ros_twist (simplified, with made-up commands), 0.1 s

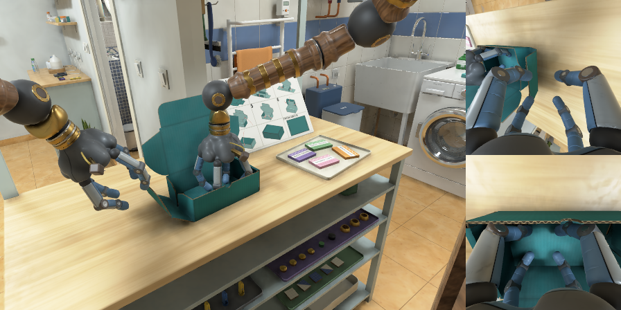R 608 -76 881, 0 0 -100, 68 74 0, 69, tips 0 -44 179, 44 0 179, 0 45 179, -44 0 179. L 598 200 990, 2 -50 -86, -73 58 -35, 69, tips 0 44 179, 44 0 179, 0 -44 179, -44 0 179. Base. Camera -68 329 1377, 75 -49 -44, -57 -82 -4

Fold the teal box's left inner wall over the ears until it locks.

right_twist: {linear: {x: 0.000, y: 0.000, z: 0.000}, angular: {x: 0.00, y: 0.00, z: 0.00}}
right_gripper: {position: 0.071}
right_thumb: {thumb_x: 0.000, thumb_y: 0.000, thumb_z: 0.000}
right_index: {index_x: 0.000, index_y: 0.000, index_z: 0.000}
right_middle: {middle_x: 0.000, middle_y: 0.000, middle_z: 0.000}
right_ring: {ring_x: 0.000, ring_y: 0.000, ring_z: 0.000}
left_twist: {linear: {x: -0.008, y: 0.018, z: -0.039}, angular: {x: 0.00, y: 0.00, z: 0.00}}
left_gripper: {position: 0.069}
left_thumb: {thumb_x: 0.000, thumb_y: 0.000, thumb_z: 0.000}
left_index: {index_x: 0.000, index_y: 0.000, index_z: 0.000}
left_middle: {middle_x: 0.000, middle_y: 0.000, middle_z: 0.000}
left_ring: {ring_x: 0.000, ring_y: 0.000, ring_z: 0.000}
cmd_vel: {linear: {x: 0.000, y: 0.000}, angular: {z: 0.00}}
